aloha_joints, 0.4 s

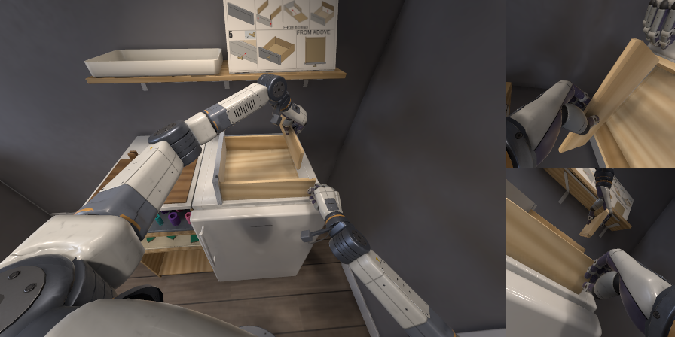R joints 25 31 -53 110 -23 -36 61, 581 -22 64, 64 30 -71, 64 30 71, 6, tips 15 37 125, 21 58 126, 4 57 125, -13 58 122, -27 60 109. L joints 82 23 -66 61 79 -65 -45, 745 113 208, 35 17 -92, -33 94 5, 5, tips 16 -32 124, 21 -54 126, 2 -52 125, -12 -51 120, -27 -48 109. Torso joints 707. Base. Head 22 43. Camera 128 31 574, 68 27 -68, 37 -93 0
[1.436, 0.406, -1.144, 1.070, 1.373, -1.139, -0.788, 0.06, 0.016, -0.032, 0.124, 0.021, -0.054, 0.126, 0.002, -0.052, 0.125, -0.012, -0.051, 0.120, -0.027, -0.048, 0.109, 0.441, 0.533, -0.926, 1.924, -0.403, -0.621, 1.069, 0.06, 0.015, 0.037, 0.125, 0.021, 0.058, 0.126, 0.004, 0.057, 0.125, -0.013, 0.058, 0.122, -0.027, 0.060, 0.109, 0.707, 0.000, 0.000, 0.000, 0.382, 0.749]

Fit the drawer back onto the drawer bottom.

[1.430, 0.273, -1.150, 0.922, 1.354, -1.097, -0.841, 0.00, 0.016, -0.066, 0.108, 0.019, -0.031, 0.115, 0.006, -0.037, 0.117, -0.012, -0.050, 0.120, -0.027, -0.047, 0.109, 0.441, 0.534, -0.927, 1.925, -0.403, -0.620, 1.069, 0.06, 0.015, 0.036, 0.125, 0.021, 0.058, 0.126, 0.004, 0.057, 0.125, -0.013, 0.058, 0.122, -0.027, 0.060, 0.109, 0.707, 0.000, 0.000, 0.000, 0.381, 0.749]
